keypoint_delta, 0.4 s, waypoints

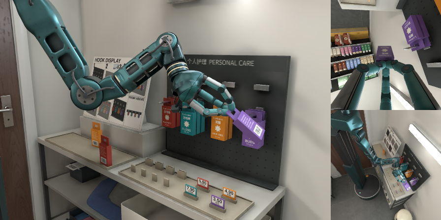R 163 154 718, 83 51 -24, 55 -64 54, 0, tips 0 -8 152, 6 4 152, -9 5 154. Base. Camera 427, 0 21 98, 100 0 0

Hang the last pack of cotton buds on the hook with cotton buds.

R551483459455557533446575539t500508496i489494493m515491491
